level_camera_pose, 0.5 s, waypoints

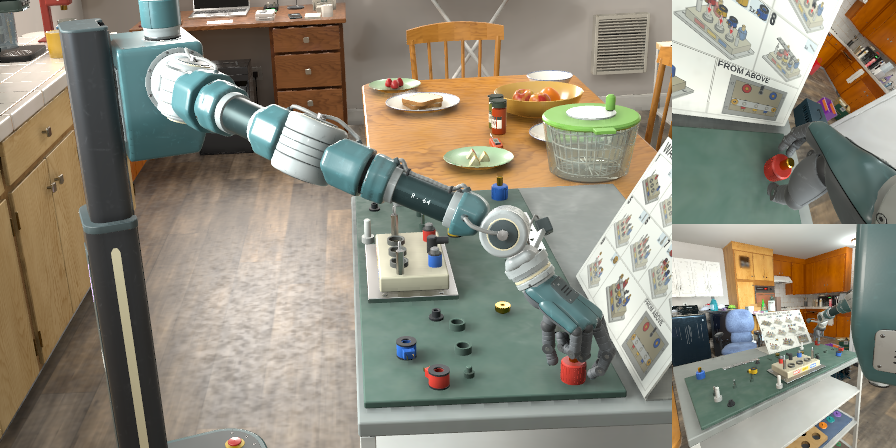R 312 707 1206, 0 100 0, 83 0 -56, 48, tips 15 16 124, 24 79 125, 6 78 125, -10 40 66, -22 39 60. Base. Camera 1548, -2 36 93, 100 5 0
R578677552500600500583500444048t500500500i500500500m500500500r500500500l500500500 B500500500

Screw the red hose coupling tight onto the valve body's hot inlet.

R578677551500600500583500444037t500506500i500495500m500495500r499500500
